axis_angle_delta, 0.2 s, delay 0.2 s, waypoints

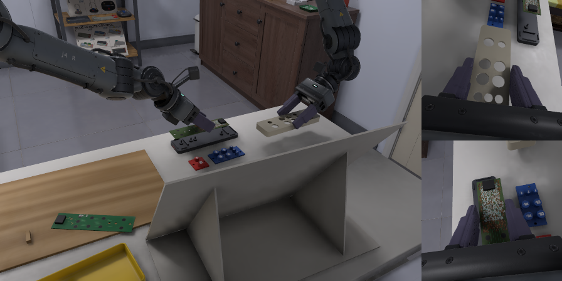R 266 2 831, 30 68 -67, 91 -41 0, 41. L 426 182 824, -33 -75 -57, -92 40 0, 55. Base. Camera 763 -655 1316, -49 68 -55, 80 60 3

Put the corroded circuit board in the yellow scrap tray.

right position: 0.8 -9.3 0.2; rotation: 0.16 0.03 0.99 0.5; gripper: 3.8
left position: 0.0 -0.1 0.0; rotation: 0.95 -0.30 0.02 0.6; gripper: 4.5
base: 0.0 0.0 0.0
